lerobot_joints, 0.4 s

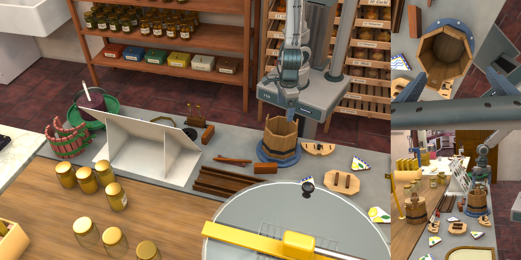R joints 31 6 56 128 -7 48 72, 385 128 211, 1 -1 -100, -68 -73 0, 105. Torso joints 570. Base. Camera 1406 584 1127, -54 -50 -68, -62 78 -8
{"j1.pos": 31.4, "j2.pos": 5.9, "j3.pos": 55.9, "j4.pos": 128.1, "j5.pos": -7.4, "j6.pos": 48.3, "j7.pos": 72.0, "grip.pos": 95, "t1.pos": 570.5, "forward.pos": 0.0, "left.pos": 0.0, "turn_left.pos": 0.0}

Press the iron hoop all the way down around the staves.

{"j1.pos": 24.7, "j2.pos": 7.6, "j3.pos": 50.2, "j4.pos": 128.6, "j5.pos": -8.3, "j6.pos": 46.7, "j7.pos": 106.2, "grip.pos": 95, "t1.pos": 570.5, "forward.pos": 0.2, "left.pos": 0.0, "turn_left.pos": 0.0}
